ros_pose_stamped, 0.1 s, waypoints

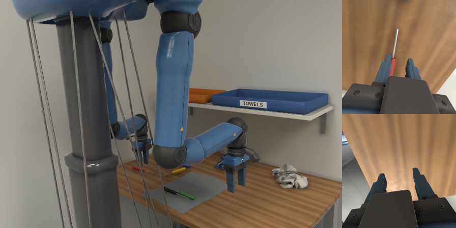R 330 -230 122, 0 0 -100, 100 0 0, 59. L 372 361 61, 0 -1 -100, -100 -5 0, 34. Camera -565 -806 623, 69 69 -20, 70 -71 -5
right_pose: {position: {x: 0.3299, y: -0.2297, z: 0.1223}, orientation: {x: -0.708, y: -0.707, z: -0.002, w: 0.001}}
right_gripper: {position: 0.0590}
left_pose: {position: {x: 0.3721, y: 0.3608, z: 0.0611}, orientation: {x: 0.726, y: -0.688, z: 0.001, w: 0.004}}
left_gripper: {position: 0.0336}

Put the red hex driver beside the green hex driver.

right_pose: {position: {x: 0.3304, y: -0.2299, z: 0.1229}, orientation: {x: -0.705, y: -0.709, z: -0.001, w: 0.000}}
left_pose: {position: {x: 0.3735, y: 0.3794, z: 0.0595}, orientation: {x: 0.708, y: -0.706, z: -0.002, w: -0.002}}
left_gripper: {position: 0.0366}
